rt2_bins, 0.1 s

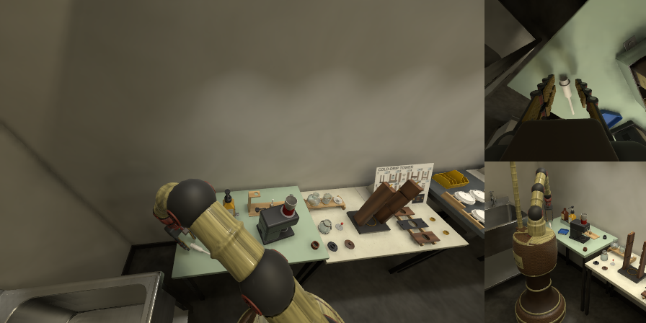R 459 429 833, -10 -21 -97, 80 -60 4, 46. Base. Camera 61 191 1745, 73 -7 -67, -9 -100 1

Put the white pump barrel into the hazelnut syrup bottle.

0 128 127 123 128 129 128 166 128 128 128
